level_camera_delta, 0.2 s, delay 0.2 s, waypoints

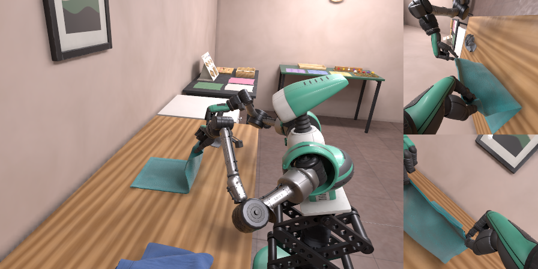R 51 522 1350, -36 93 -1, -93 -36 1, 0, tips 14 38 125, 17 51 126, 7 45 63, -10 43 56, -22 41 51. L 3 534 1111, -60 79 12, -20 -1 -98, 0, tips 14 -36 125, 24 -50 126, 9 -52 127, -10 -43 56, -22 -42 51. Base. Camera 1540, 1 39 92, 100 -3 0

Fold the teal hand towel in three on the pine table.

R525525495501500490500t502520493i503480491m500500500r500500500l501499501 L525525495498500489500t503478492i497511495m496513494r500500500l500500500 B500501500
